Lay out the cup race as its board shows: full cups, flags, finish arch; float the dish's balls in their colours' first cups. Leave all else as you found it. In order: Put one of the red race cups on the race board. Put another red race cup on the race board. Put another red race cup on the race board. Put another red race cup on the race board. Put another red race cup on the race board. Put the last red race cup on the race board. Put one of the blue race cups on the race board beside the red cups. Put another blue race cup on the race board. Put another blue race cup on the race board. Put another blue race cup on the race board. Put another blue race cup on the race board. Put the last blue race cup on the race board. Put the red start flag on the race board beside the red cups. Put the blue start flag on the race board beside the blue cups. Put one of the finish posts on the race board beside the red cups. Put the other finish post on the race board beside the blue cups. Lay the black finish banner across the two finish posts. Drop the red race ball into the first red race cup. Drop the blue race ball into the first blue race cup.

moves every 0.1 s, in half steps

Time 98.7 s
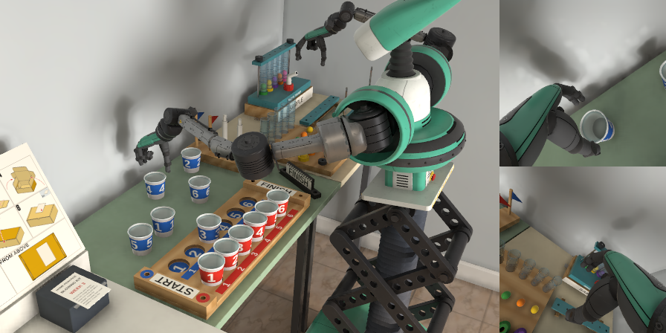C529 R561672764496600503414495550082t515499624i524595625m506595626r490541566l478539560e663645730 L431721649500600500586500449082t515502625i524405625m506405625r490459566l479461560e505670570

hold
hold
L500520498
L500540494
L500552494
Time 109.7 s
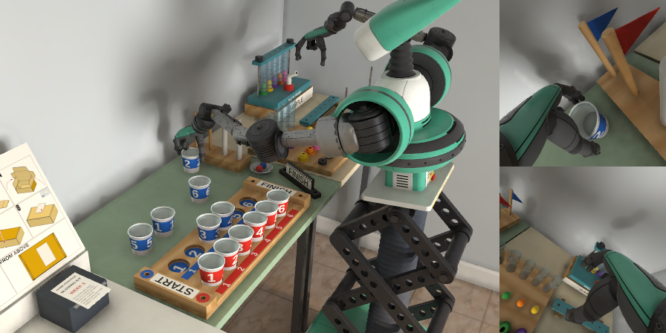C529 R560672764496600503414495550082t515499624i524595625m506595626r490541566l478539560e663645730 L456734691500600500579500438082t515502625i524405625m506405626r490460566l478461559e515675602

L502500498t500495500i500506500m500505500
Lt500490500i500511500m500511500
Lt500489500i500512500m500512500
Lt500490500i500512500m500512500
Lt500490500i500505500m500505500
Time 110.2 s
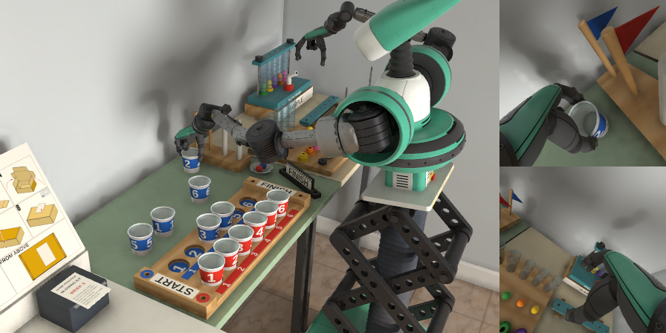C529 R560672764496600503414495550082t515499624i524595625m506595626r490541566l478539560e663645730 L456734691500600500579500439058t515491625i524418626m506418626r490460566l478461559e515675601

Lt500500499i500501500m500501500
L502498500t500495500i500502500m500503499r500500499l501500499
Lt500490500i500505500m500506499r500500497l501500497
L500498500t500489500i500506500m500507499
Lr500500497l501500497
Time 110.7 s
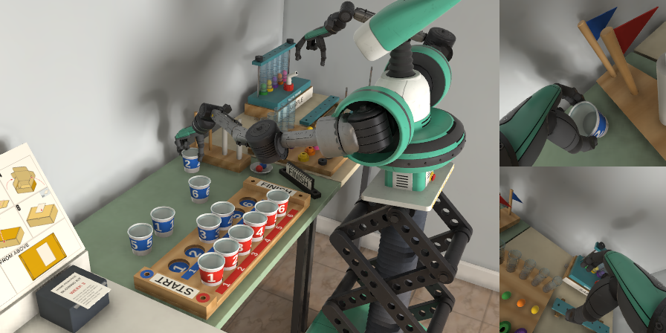C529 R560672764496600503414495550082t515499624i524595625m506595626r490541566l478539560e663645730 L456734691500600500579500439056t515490625i524420626m506419626r490460563l479461557e515675601

Lt501489499i499506499r500500497l501500497
Lm500506499
Lm500506499r500500497l500500498
L500496500
L500484500t500489499i500506500m500507499r500499497l500499498
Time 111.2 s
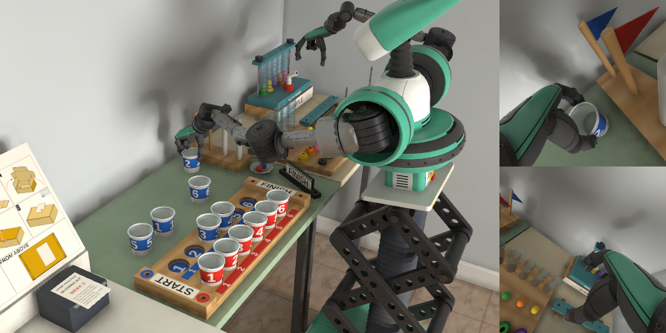C529 R560672764496600503414495550082t515499624i524595625m506595626r490541566l478539560e663645730 L456734691500600500579500439053t515488624i523421625m506420626r491460559l479461554e515675601

L502468498
L502446494e482478480
L502430488500498500500t500489499i499506499r499499499l500499499
L502420474
L504422460500498500500
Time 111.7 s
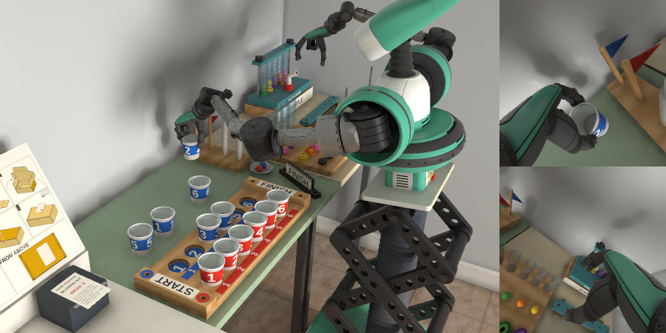C529 R560672764496600503414495550082t515499624i524595625m506595626r490541566l478539560e663645730 L457718687499600500580500439050t515488624i523423625m507422625r490459557l479459552e511671595

L505430442t500489499m500506499r500499499l500499499
L507444426500498498500
L509462414500496498500
L511474406e487496404
L511486402500498498500e493496400
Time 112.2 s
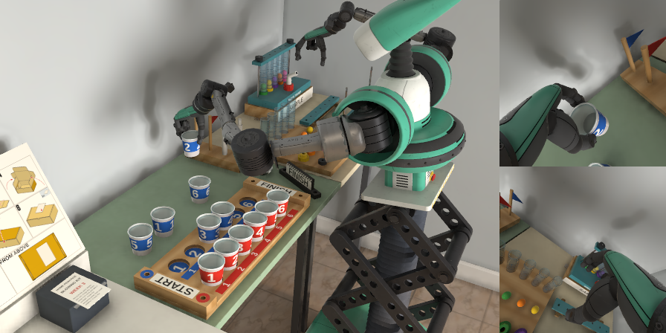C529 R560672764496600503414495550082t515499624i524595625m506595626r490541566l478539560e663645730 L458706666499600500581501441049t515487624i523423625m507423625r490458556l478458551e505669573

L511494400500498498500t501489499i500506500m499506499r500499499
L511500400500496498500
L509498402
L509500402498498498500
L509502400498496498500
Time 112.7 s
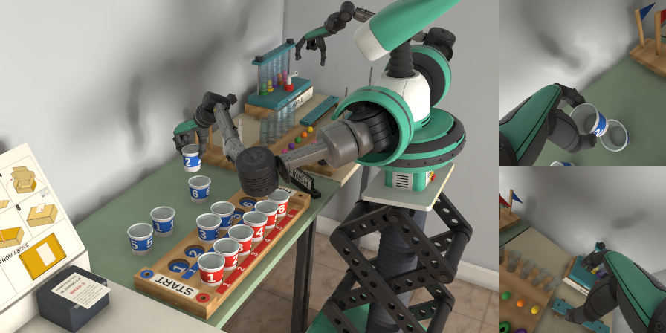C529 R560672764496600503414495550082t515499624i524595625m506595626r490541566l478539560e663645730 L461706641499600500583501444048t515486624i523424626m506424626r490457556l478458551e508669548

L509500400
L511500400500496498500
L509498400t500488499i500506499m500506499
L509500402500498500500
L509498402500498500500
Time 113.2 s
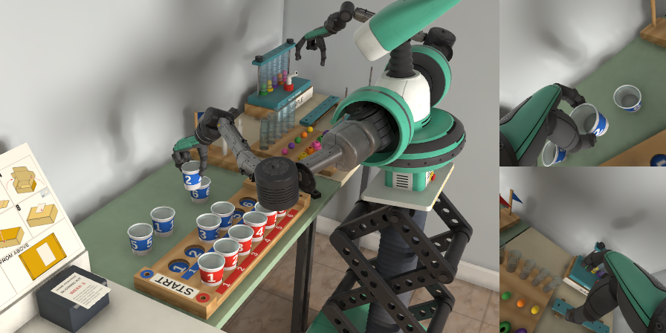C529 R560672764496600503414495550082t515499624i524595625m506595626r490541566l478539560e663645730 L463707615499600501584501446047t515486624i524425625m506424626r490457556l478458551e518663525

L511498402498496500500
L511498402t500490499i499505499
L511500402500496498500t500492499i499504499r499500501l500500501
L509500402m500504499
L509502402t500493500i500503500r500501502l500501502
